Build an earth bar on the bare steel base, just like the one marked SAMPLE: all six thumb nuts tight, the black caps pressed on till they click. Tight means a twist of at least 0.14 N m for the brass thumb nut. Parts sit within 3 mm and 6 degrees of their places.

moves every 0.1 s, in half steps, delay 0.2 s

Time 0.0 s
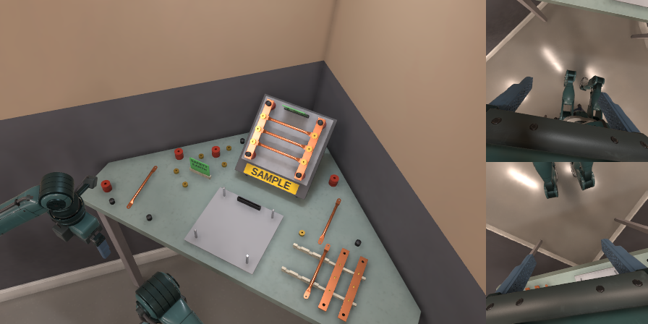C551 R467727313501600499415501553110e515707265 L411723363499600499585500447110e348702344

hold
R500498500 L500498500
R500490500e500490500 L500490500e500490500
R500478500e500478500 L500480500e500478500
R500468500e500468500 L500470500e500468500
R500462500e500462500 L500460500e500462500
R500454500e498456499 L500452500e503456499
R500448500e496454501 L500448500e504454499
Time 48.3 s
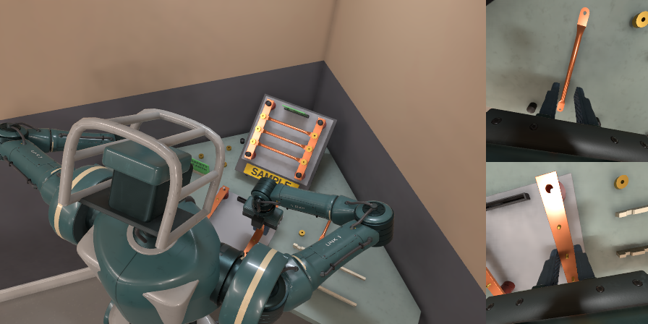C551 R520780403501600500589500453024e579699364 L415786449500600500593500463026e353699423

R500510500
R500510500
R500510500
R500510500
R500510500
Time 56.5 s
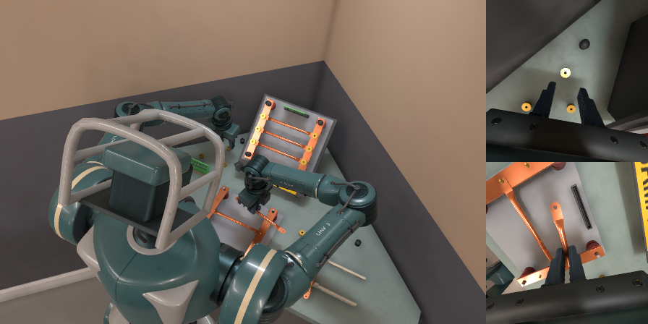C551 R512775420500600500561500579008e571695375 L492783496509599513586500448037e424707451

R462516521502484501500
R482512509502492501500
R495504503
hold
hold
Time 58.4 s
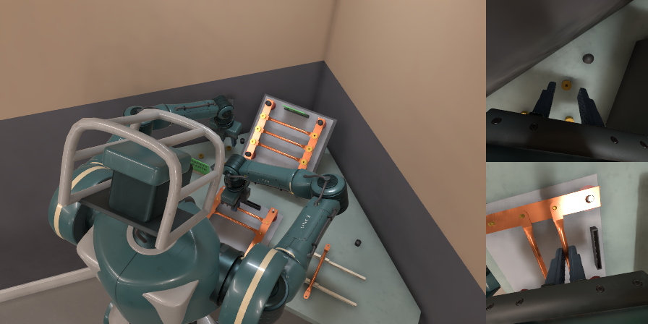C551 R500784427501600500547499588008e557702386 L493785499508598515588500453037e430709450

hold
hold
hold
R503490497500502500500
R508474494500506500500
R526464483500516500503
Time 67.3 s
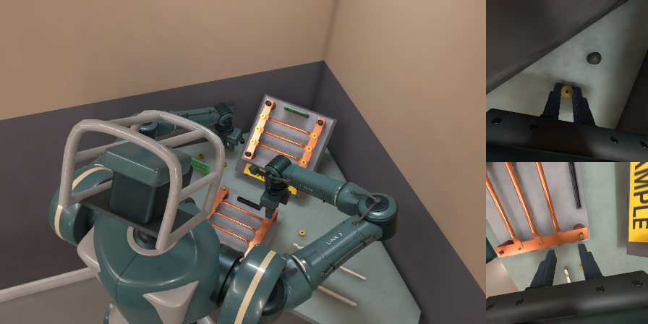C551 R531770416499600500547501588037e579692364 L493794499508599515588500453019e432715448

R604490523 L501468498
R604490523501500498500 L498446487500496500500
R602492523 L496428467500494500500e460448519
R599494524 L494428441500492500500
R596496523 L493444420500490500500
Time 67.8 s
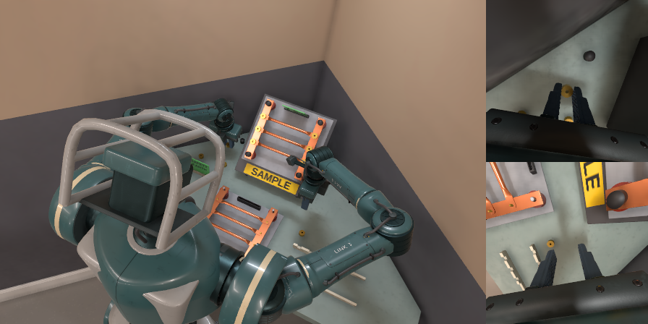C551 R559768423500600500547501588037e585691355 L493786497508598516589500455019e429711450

R580500518 L492464403497488501500
R557506512 L490478396497488501500
R531510508 L493488393498488499500e474482502
R511506504 L499494392498486499500
L509496394499484502500
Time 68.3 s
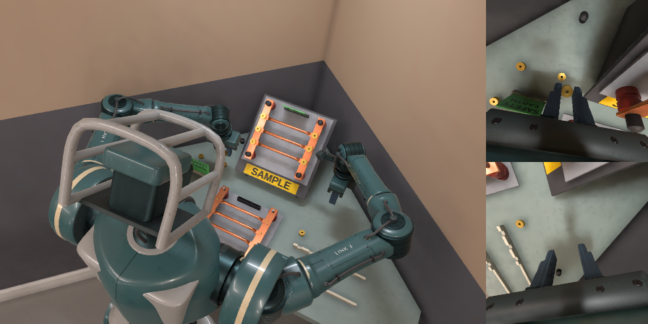C551 R580768427499600499547501588037e585693354 L491774474507598517593500463019e416700452

L520496393499484502500
L532496397498486499500
L542496402498486499500e559500494
L555496409498486499500e575500489
L566494414500486500500e586504482
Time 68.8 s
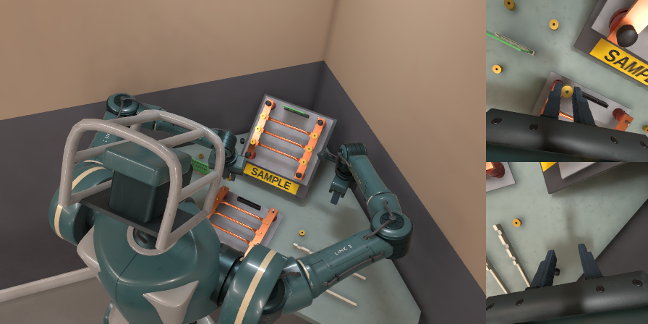C551 R581768427500600500547500588037e585694355 L495772446504598517597500476019e420699452

L570496420500488500500e593510474
L575496424500490500500e593508467
L574500427498490499500e588512462
L572502433498492499500e581512457
L558506443500494500500e566512460
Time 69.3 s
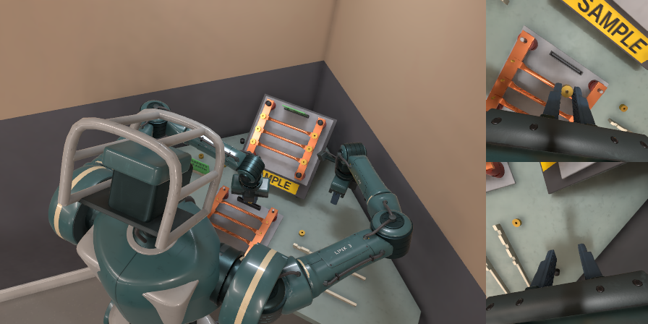C551 R581768427500600500547500588037e585694355 L514771424502598517599500488019e444701446

L540512461501496498500e545510471
L521514480
hold
hold
L500500500
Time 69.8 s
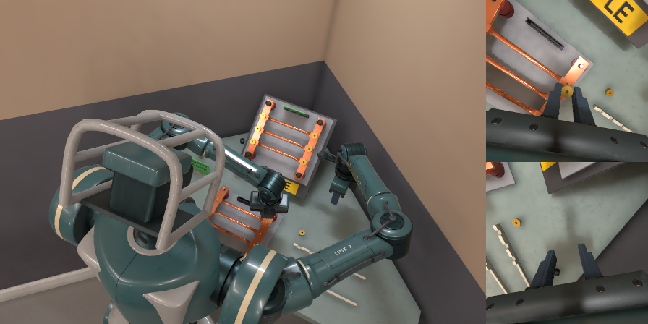C551 R581768428500600500547500588037e585694355 L525774413502598517600500492019e459703437

hold
L500508500
L499522502
L499530502
L502526501
L502520501
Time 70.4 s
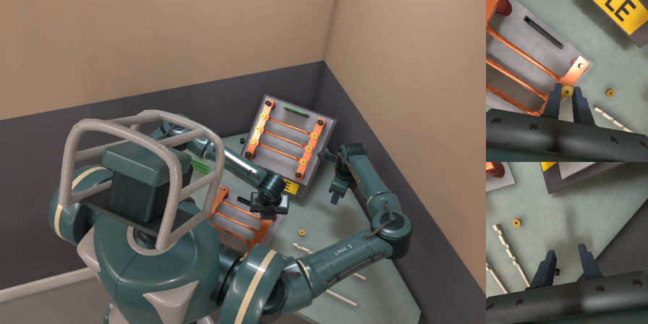C551 R581768427500600500547500588037e585694355 L525776413502599517600500492019e459705437

L500518500
L500512500500526500500
L500506500502572501500
L500502500502604501500e477482518
L500502500500614500500
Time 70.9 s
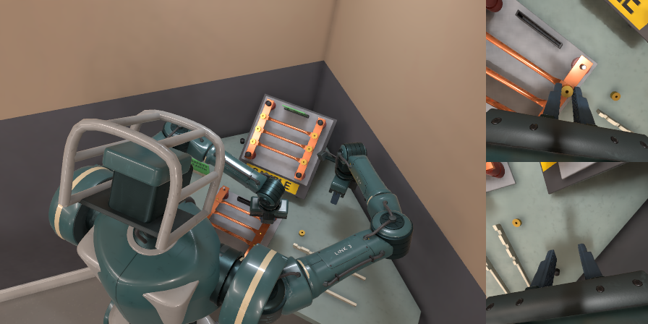C551 R581768427500600500547500588037e585694355 L525781413503599517599500485019e459708437

L500502500499616502500
L500502500502616501500e478486516
L500502500502616501500
L500502500501614503500
L500502500502614501500
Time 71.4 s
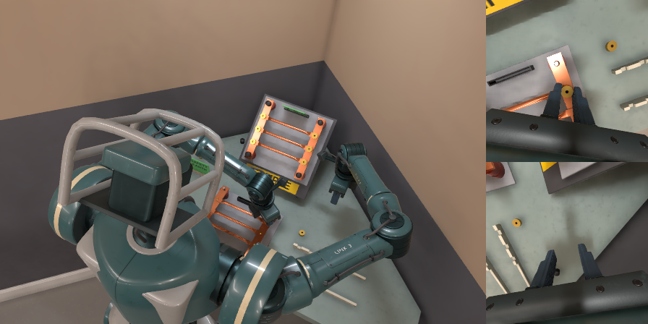C551 R580768427500600500547500588037e585694355 L525781413517598506538499408019e452704442

L500502500502616501500
L500502500502616501500e503504497
L500504500502616501500
L500504500503616499500
L499504502503616499500e526504485
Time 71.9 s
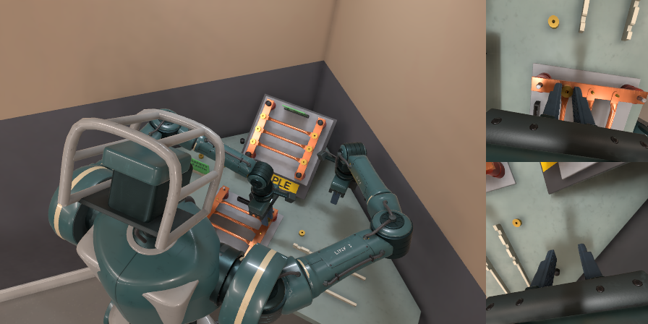C551 R580768428500600500547500588037e585694355 L525781412513598488438499422019e450705443

L499504502502616501500
L499504502502616501500
L498504499502616501500
L500504500503616499500e533498477
L500504500502616501500
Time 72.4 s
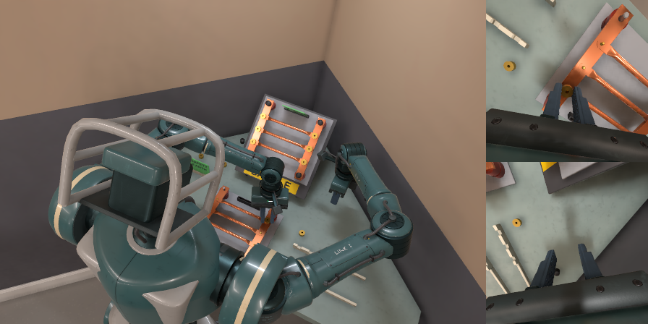C551 R580768427500600500547500588037e585694355 L525781412496598482402499518019e457707438

L500504500502616501500
L500504500500616500500e525494481
L500504500500616500500
L500504500500592500500
L500504500500546500500
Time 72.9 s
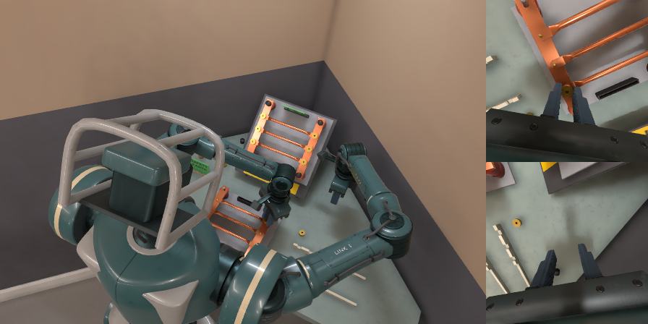C551 R580768428500600500547500588037e585694355 L525781413483598495468500595019e464706433

hold
hold
L500500500
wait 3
L500500500500500500515
L500500500500500500509
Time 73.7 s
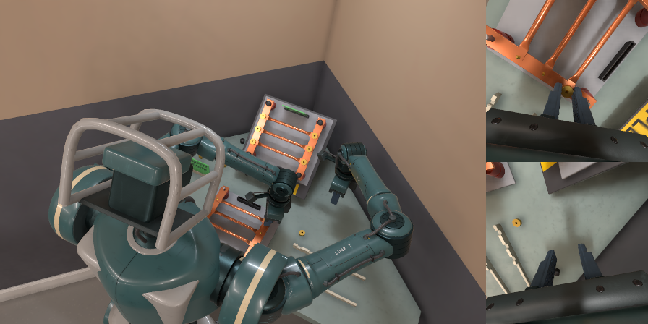C551 R581768427500600500547500588037e585694355 L525781413483599502509500600019e465705432

hold
hold
L500500500500496500500
L500502500507460498500
L500502500513414494500
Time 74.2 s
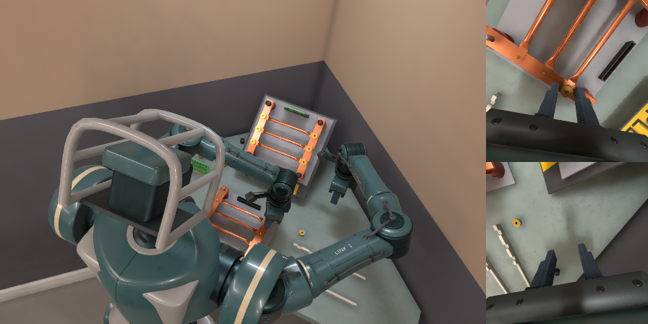C551 R581768428500600500547500588037e585694355 L525781413483599502509500600028e465705432

L501502498516390490500e493496508
L500502500516382490500
L500500500513382492500
L500500500511382491500e486498510
L500500500511380491500
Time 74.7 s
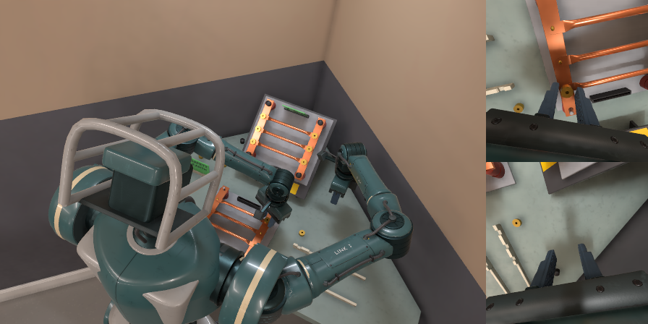C551 R581768427500600500547500588037e585694355 L525782413488599501431491572028e464705434

L500500500509380492500
L501500498507380492500e489500509
L502500501507382492500
L500500500504380493500e491498508
L500500500501380492500
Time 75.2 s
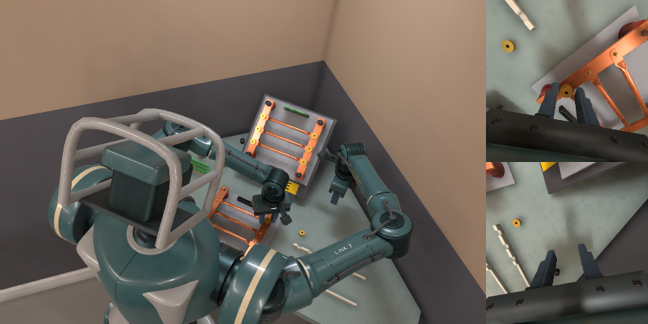C551 R580768428500600500547500588037e585694355 L525782412495600501405495470028e460705436

L500500500500382494500
L500500500499382496500e492506504
L500500500501380498500
L500500500500380500500e500502500
L500500500500380500500
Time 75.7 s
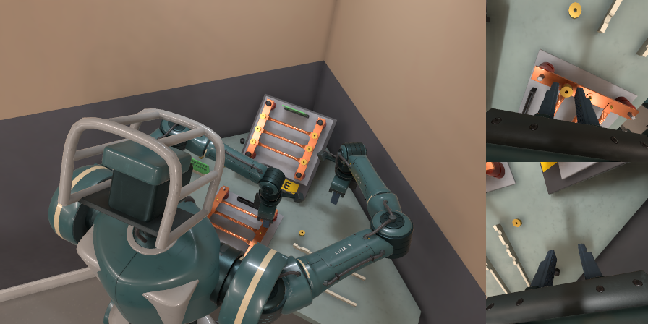C551 R581768428500600500547500588037e585694355 L525782413500600500484500401028e458706438

L500500500501380498500
L500500500501380498500e496508501
L500500500498382499500
L500500500498382499500e500502500
L500502500500380500500
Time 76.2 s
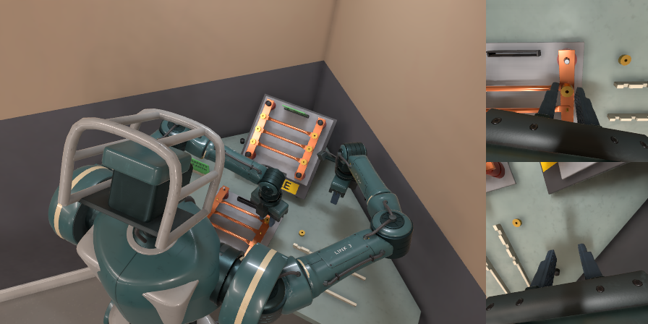C551 R580768428500600500547500588037e585694355 L525781413500600501581500442028e457708438

L500500500500380500500
L498500499498380499500
L499500502501382498500e497504501
L500500500500384500472
L501500498500420500500
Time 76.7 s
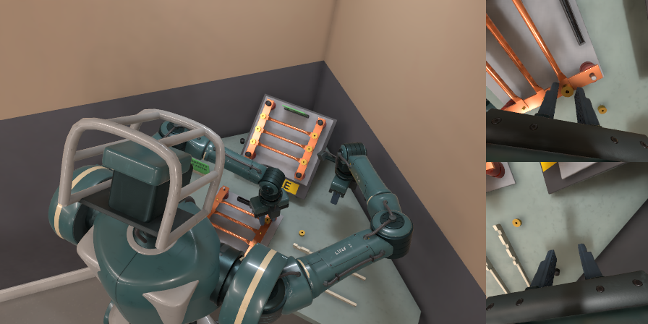C551 R580768428500600500547500588037e585694355 L525782413500600500589500547028e456711438

L500500500500468500500
hold
L500500500500502500500
L500500500500540500500
L500502500500586500500
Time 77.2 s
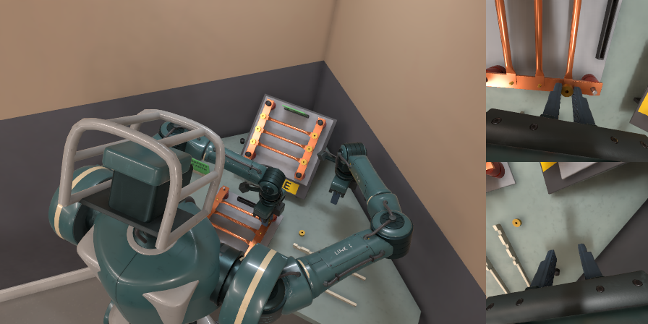C551 R581768428500600500547500588037e585694355 L525782412500600500558500581019e456711438

L500502500500612500500e502488501
L500502500500618500500
L499502502500620500500
L499502502500618500500e504488501
L500502500502618501500
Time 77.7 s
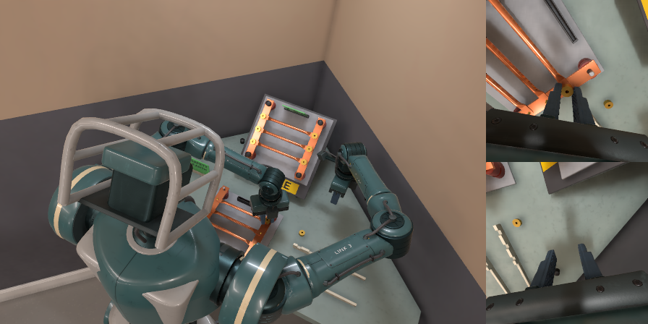C551 R580768427500600500547500588037e585694355 L525782412500600500600500510019e457710438

L500502500502618501500
L500502500500618500500
L500502500500620500500e504490499
L500502500502618501500
L500502500502618501500
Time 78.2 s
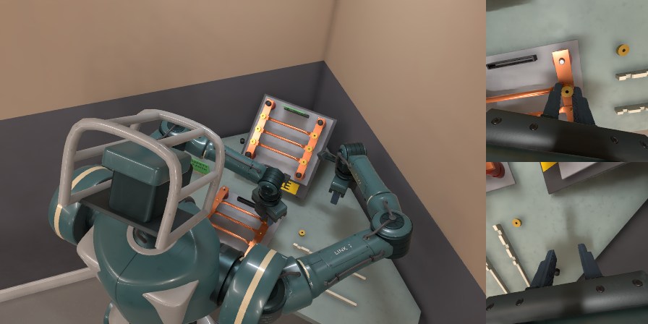C551 R580768428500600500547500588037e585694355 L525782413500600500554500416019e457708438

L500502500502620501500
L500502500502620501500e503494499
L500502500502618501500
L500502500502618501500
L501502498500620500500e507492498
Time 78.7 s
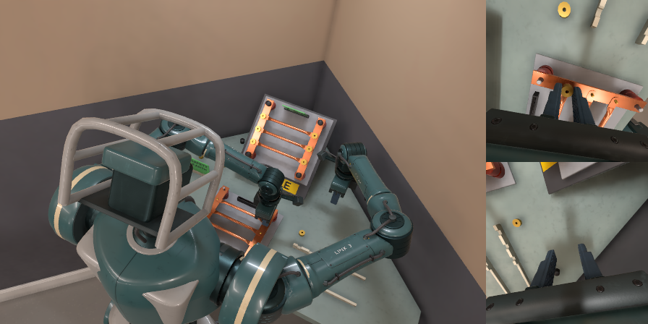C551 R580768428500600500547500588037e585694355 L525782413500600500449500414019e457706438

L501502498499620502500
L501502498502618501500
L500502500502618501500
L500502500500620500500e500496500
L500502500499620502500
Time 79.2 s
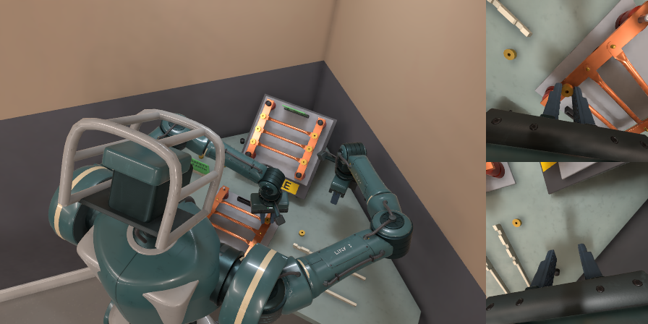C551 R580768428500600500547500588037e585694355 L525782413500600500400500505019e458705438

L500502500502618501500
L500502500502620501500e500496500
L498502499500620500500
L498502499499616502500
L500502500501578503500
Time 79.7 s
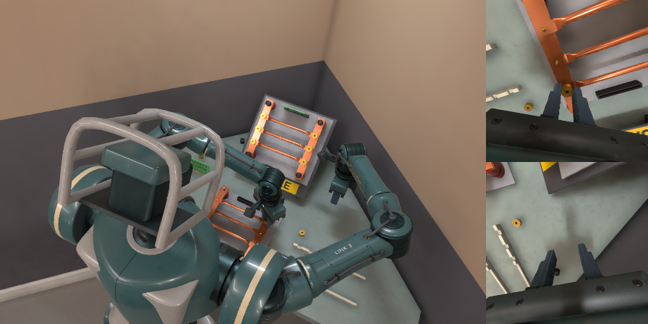C551 R581768427500600500547500588037e585694355 L525782413500600500460500592019e458704438

L500502500500532500500
hold
L500502500500500500500
L500502500500500500515
L500502500500500500509e500492500
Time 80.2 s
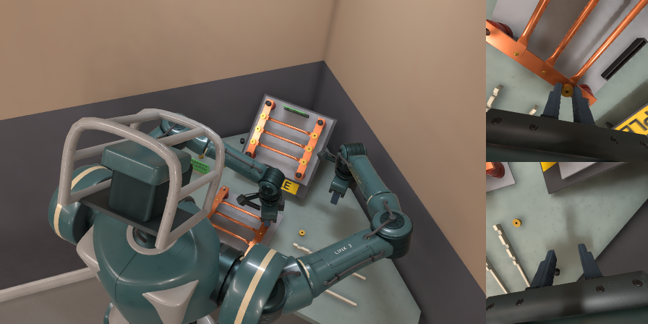C551 R580768427500600500547500588037e585694355 L525782413500600500506500600019e458704438

hold
hold
L500500500500496500500
L500500500500460500500
L500498500500412500500
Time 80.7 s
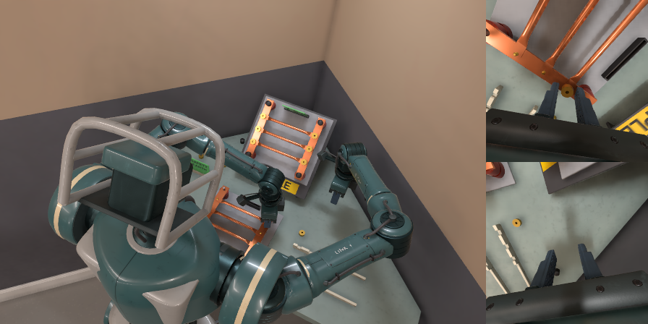C551 R581768427500600500547500588037e585693355 L525782413500600500506500600028e458703438

L500498500500386500500e497500501
L500500500500382500500
L500500500500380500500
L500500500498380499500e497502501
L500500500498382499500
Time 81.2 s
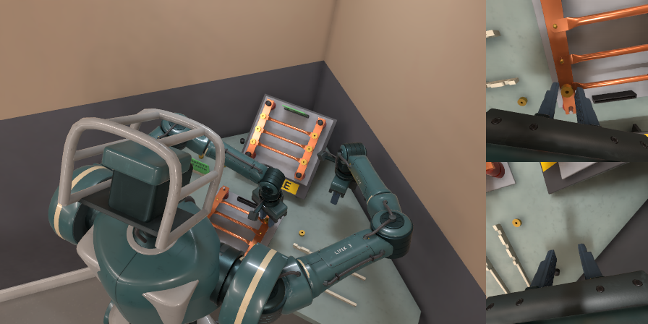C551 R580768428500600500547500588037e585694355 L525782413500600500428500570028e458704438

L500500500500380500500
L500500500500380500500e500500500
L500500500500380500500
L500500500500382500500
L500500500500382500500e503504499
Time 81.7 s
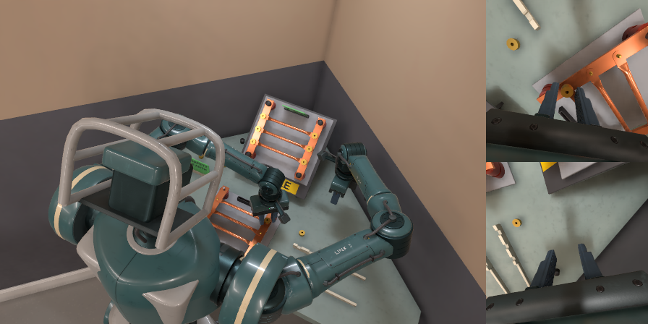C551 R581768428500600500547500588037e585694355 L525782413500600500406500467028e458705438

L500500500500380500500
L500500500498380499500
L500500500499380497500e497504501
L498500499500382500500
L500500500500382500500
